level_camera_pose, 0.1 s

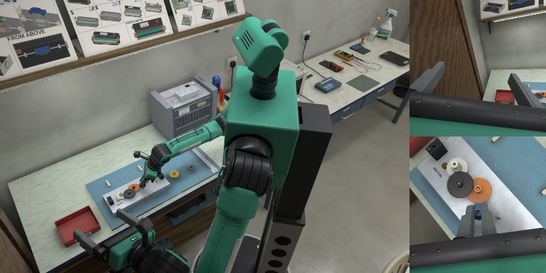R -270 1173 1000, -49 87 -4, -9 -1 100, 12. L -228 656 428, -80 7 59, 57 38 73, 110. Base. Camera 1278, 1 66 75, 100 -2 0
R432793500451587496491499600012 L443664357420507559557538573110 B500500500

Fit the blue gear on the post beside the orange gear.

R432795500450587496491499600000
